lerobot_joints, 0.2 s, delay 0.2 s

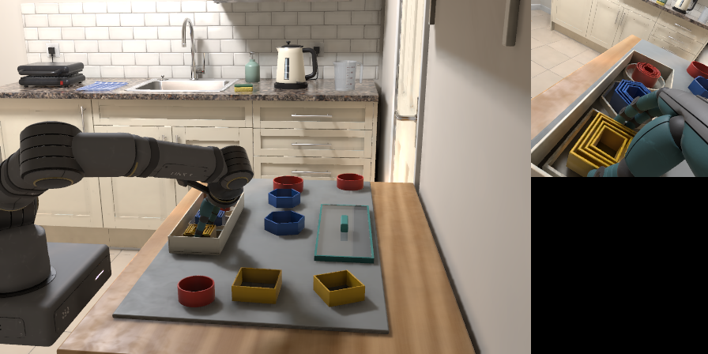R joints 47 60 77 100 -16 67 -52, 386 158 40, -41 0 -91, 0 100 0, 52, tips 12 7 105, 18 71 105, 3 72 105. Torso joints 487. Base. Camera 663 -945 487, -12 95 -28, 99 12 -1
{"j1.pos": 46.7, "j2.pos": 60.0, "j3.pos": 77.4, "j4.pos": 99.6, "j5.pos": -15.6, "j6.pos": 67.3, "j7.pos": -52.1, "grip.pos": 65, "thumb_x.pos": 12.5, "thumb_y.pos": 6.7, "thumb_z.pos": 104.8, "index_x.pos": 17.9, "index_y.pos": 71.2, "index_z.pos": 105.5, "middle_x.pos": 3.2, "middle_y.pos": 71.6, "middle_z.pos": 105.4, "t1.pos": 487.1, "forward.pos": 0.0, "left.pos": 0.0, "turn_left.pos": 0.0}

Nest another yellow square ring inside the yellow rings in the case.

{"j1.pos": 46.9, "j2.pos": 59.8, "j3.pos": 77.4, "j4.pos": 99.9, "j5.pos": -15.5, "j6.pos": 66.8, "j7.pos": -51.8, "grip.pos": 68, "thumb_x.pos": 12.6, "thumb_y.pos": 5.6, "thumb_z.pos": 104.8, "index_x.pos": 18.0, "index_y.pos": 73.3, "index_z.pos": 105.5, "middle_x.pos": 3.2, "middle_y.pos": 73.7, "middle_z.pos": 105.5, "t1.pos": 487.1, "forward.pos": 0.0, "left.pos": 0.0, "turn_left.pos": 0.0}
